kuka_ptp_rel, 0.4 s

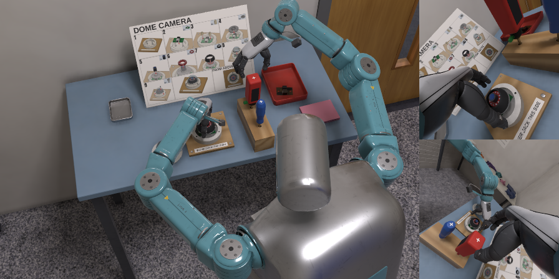R joints 112 33 -70 63 111 -88 -38, 594 -170 259, 0 0 -100, 25 97 0, 62, tips 15 8 124, 24 85 125, 6 85 125. L joints 96 17 -83 78 68 -59 25, 627 -3 73, 2 -1 -100, -78 62 -2, 89, tips 15 5 124, 24 -99 125, 6 -99 125. Torso joints 225. Base. Camera -343 524 1487, 51 -28 -81, -53 -85 -4

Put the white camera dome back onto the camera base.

R: PTP_REL {A1 0.06, A2 -0.10, A3 -0.01, A4 -0.10, A5 -0.02, A6 -0.03, A7 0.01}
R: GRIP(62.0)
L: PTP_REL {A1 4.32, A2 7.22, A3 2.09, A4 3.77, A5 5.70, A6 -4.15, A7 -3.33}
L: GRIP(89.5)
